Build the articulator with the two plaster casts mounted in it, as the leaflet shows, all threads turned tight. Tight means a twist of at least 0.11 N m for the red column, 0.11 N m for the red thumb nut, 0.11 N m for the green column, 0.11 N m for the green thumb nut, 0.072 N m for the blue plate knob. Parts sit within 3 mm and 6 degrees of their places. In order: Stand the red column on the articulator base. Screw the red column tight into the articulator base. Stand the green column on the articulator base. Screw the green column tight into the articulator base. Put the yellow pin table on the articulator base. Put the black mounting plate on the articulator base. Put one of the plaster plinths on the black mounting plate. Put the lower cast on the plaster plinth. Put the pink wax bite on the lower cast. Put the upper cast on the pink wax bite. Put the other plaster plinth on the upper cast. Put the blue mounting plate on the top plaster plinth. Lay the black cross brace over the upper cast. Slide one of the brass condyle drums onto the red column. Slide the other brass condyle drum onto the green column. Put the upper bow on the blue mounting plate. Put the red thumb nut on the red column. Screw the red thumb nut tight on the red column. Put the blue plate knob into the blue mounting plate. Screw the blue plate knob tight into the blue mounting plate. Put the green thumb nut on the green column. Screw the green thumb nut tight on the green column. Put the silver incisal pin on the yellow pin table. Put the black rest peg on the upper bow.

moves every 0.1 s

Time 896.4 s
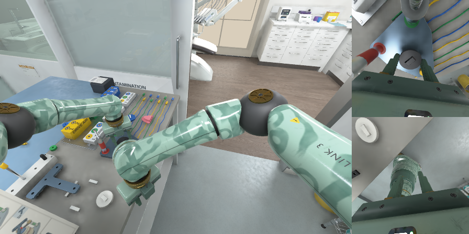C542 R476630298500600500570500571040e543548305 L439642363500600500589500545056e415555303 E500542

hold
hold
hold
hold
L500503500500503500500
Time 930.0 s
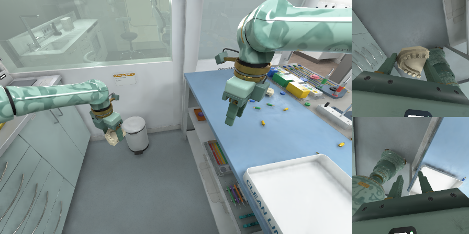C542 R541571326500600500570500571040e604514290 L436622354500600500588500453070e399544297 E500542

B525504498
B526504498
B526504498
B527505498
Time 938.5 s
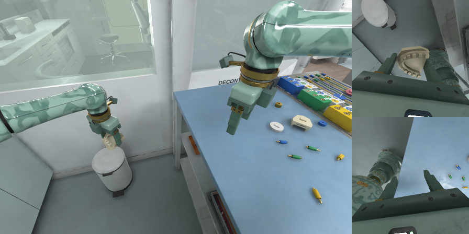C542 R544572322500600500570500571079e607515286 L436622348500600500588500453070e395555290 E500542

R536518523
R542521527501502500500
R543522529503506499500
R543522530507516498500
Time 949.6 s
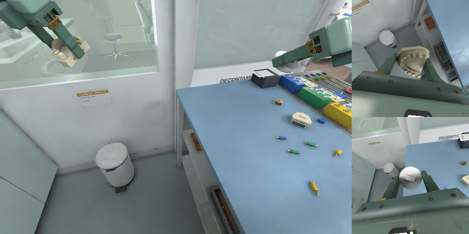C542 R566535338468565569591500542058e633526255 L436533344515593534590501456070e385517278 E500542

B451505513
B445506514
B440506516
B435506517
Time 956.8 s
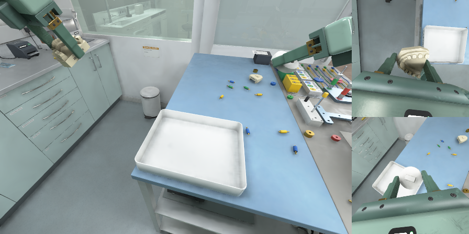C542 R566535338468565569591500542058e634526255 L436533344516593534590501456070e386518279 E500542

B491475507
B489470508
B488466509
B488463510
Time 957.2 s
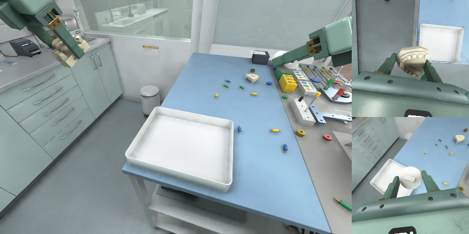C542 R566535338468565569591500542058e634526255 L436533344516593534590501456070e386518279 E500542

B487460511
B485457511
B484456512
B484454513
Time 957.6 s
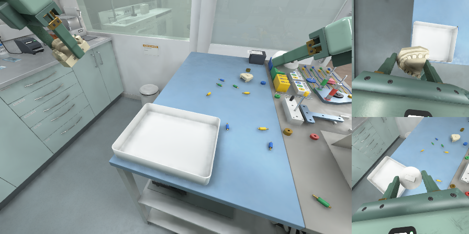C542 R566535338468565569591500542058e633526255 L436533344515593534590501456070e385518279 E500542

B484453513
B484454512
B484453512
B484454512
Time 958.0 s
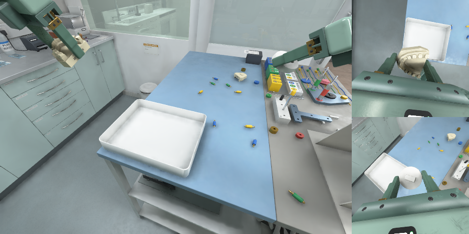C542 R566535338468565569591500542058e633526255 L436533344515593534590501456070e386518279 E500542

B485456512
B486459511
B486461510
B487464510
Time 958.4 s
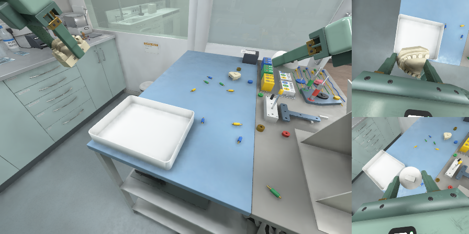C542 R566535338468565569591500542058e633526255 L436533344515593534590501456070e385518279 E500542

B489468509
B490472507
B492477506
B494481505
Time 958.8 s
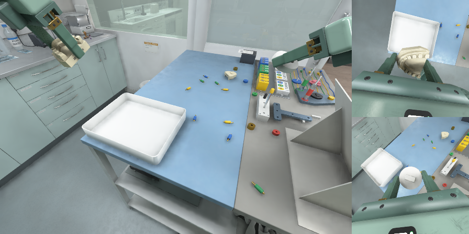C542 R566535338468565569591500542058e633526255 L436533344515593534590502456070e385518279 E500542

B495486504
B497491503
hold
L498500500
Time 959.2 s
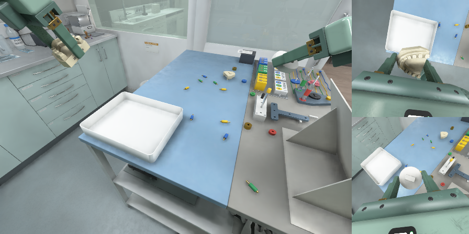C542 R566535338468564569591500542058e633526255 L436533344515593534590502456070e385518279 E500542

hold
hold
hold
hold
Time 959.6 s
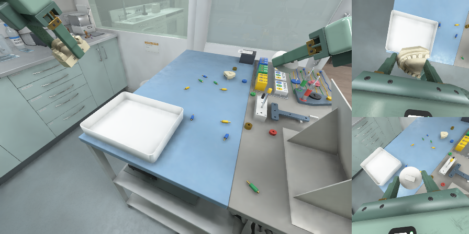C542 R566535338468565569591500542058e633526255 L436533344515593534590501456070e385518279 E500542

hold
hold
hold
hold
B499499500
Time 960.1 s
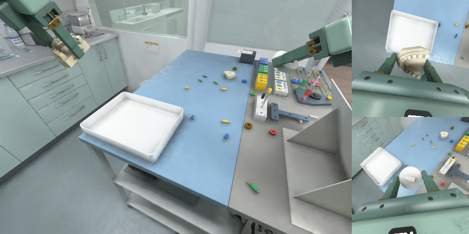C542 R566535338468565569591500542058e633526255 L436533344515593534590501456070e385518279 E500542

B498496501
B495492503
B492487504
B490482505
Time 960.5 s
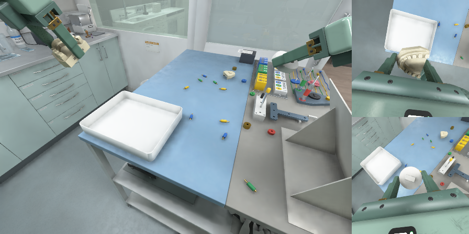C542 R566535338468565569591500542058e634526255 L436534344516593534590501456070e386518279 E500542

B488478506
B485475508
B483471509
B482468510
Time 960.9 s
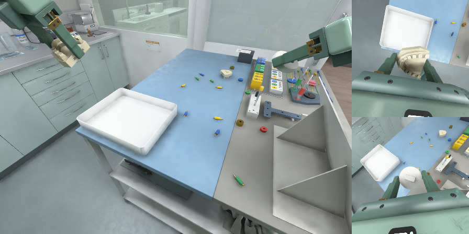C542 R566535338468565569591500542058e634526255 L436533344515593534590501456070e386518279 E500542

B480465510
B478462511
B477460512
B476458513
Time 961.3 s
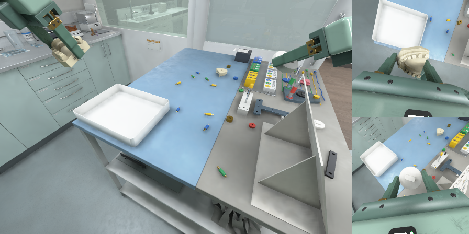C542 R566535338468565569591500542058e633526255 L436533344515593534590501456070e385518279 E500542

B476458512
B476458512
B475457513
B476458513
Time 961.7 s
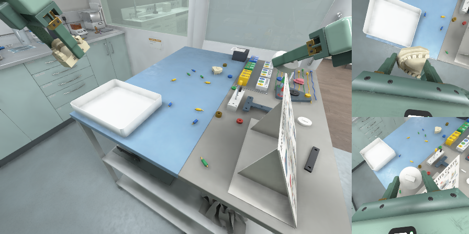C542 R566535338468565569591500542058e634526255 L436533344515593534590501456070e385518279 E500542

B477460512
B478462511
B478463511
B481466510
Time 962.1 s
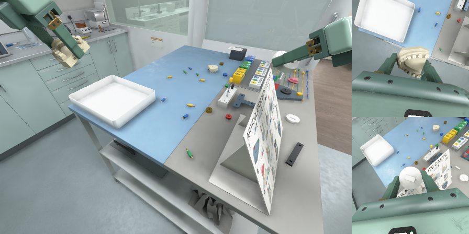C542 R566535338468565569591500542058e633526255 L436533344515593534590501456070e385518279 E500542

B483469509
B484473508
B486477507
B488480506
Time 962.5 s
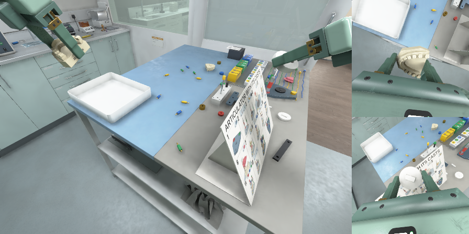C542 R566535338468565569591500542058e633526255 L436533344515593534590502456070e385518279 E500542

B491485504
B494490503
B497494502
B499497501
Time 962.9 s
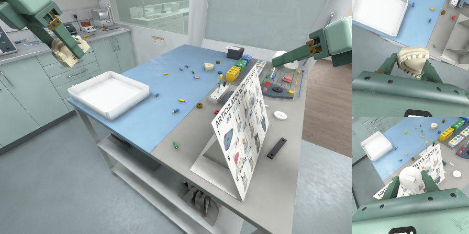C542 R566535338468565569591500542058e633526255 L436533344515593534590502456070e385518279 E500542

B498496501
B496492502
B494486504
B492481506
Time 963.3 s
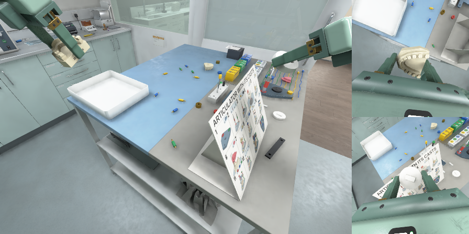C542 R566535338468565569591500542058e634526255 L436533344516593534590501456070e386518279 E500542

B490477507
B488473508
B487469509
B485465510
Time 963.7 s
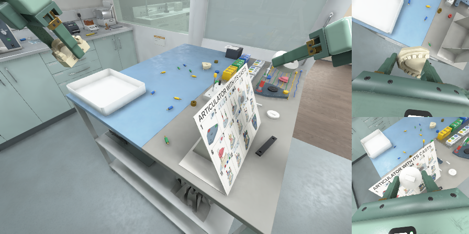C542 R566535338468565569591500542058e634526255 L436533344516593534590501456070e386518279 E500542

B484462511
B483459512
B482458512
B481457512
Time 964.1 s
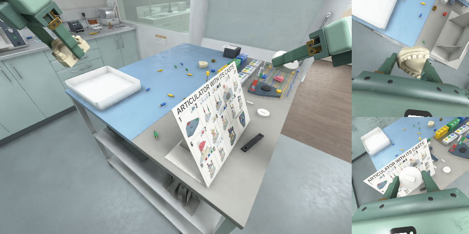C542 R566535338468565569591500542058e633526255 L436533344515593534590501456070e385518279 E500542

B481455513
B481454514
B481455513
B481456512
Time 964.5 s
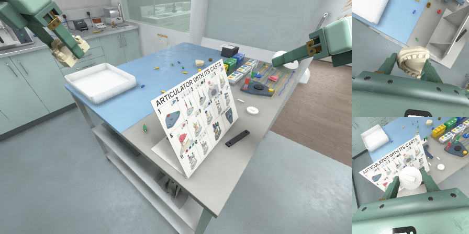C542 R566535338468565569591500542058e633526255 L436533344515593534590501456070e385518279 E500542

B482459512
B483461512
B484462511
B485466510
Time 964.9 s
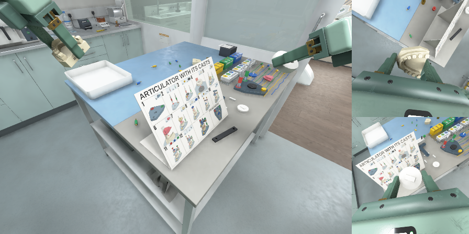C542 R566535338468565569591500542058e633526255 L436533344515593534590501456070e385518279 E500542

B487469509
B489474508
B490478506
B492483505
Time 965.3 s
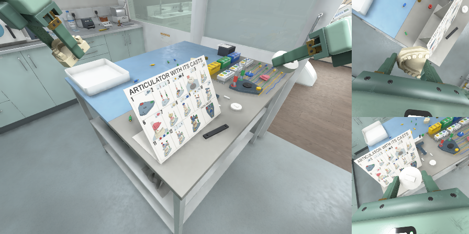C542 R566535338468565569591500542058e633526255 L436533344515593534590502456070e385518279 E500542

B495487504
B497492502
hold
B502495502
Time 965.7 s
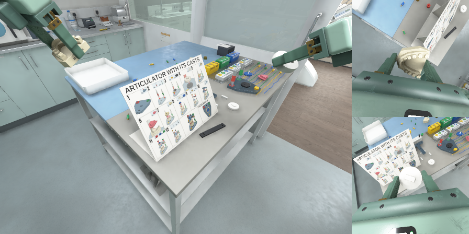C542 R566535338468565569591500542058e633526255 L436533344515593534590502456070e385518279 E500542

B506488504
B510480506
B514473508
B517466510
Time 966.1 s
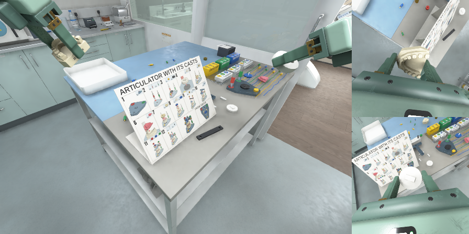C542 R566535338468565569591500542058e633526255 L436533344515593534590501456070e385518279 E500542

B520460513
B522456514
B525451515
B527448516
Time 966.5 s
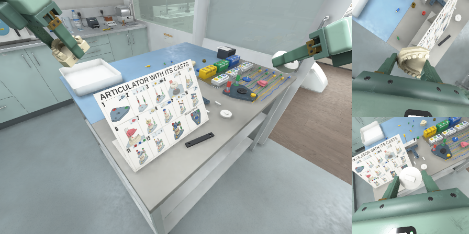C542 R566535338468565569591500542058e634526255 L436533344516593534590501456070e386518279 E500542

B527446517
B527446517
B528446517
B527449516
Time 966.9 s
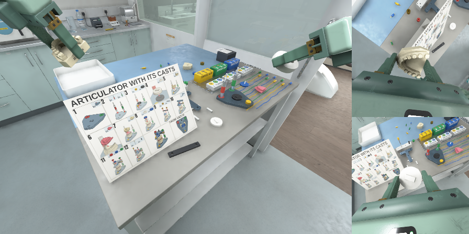C542 R566535338468565569591500542058e633526255 L436533344515593534590502456070e385518279 E500542

B525451515
B523454514
B520459512
B517466510
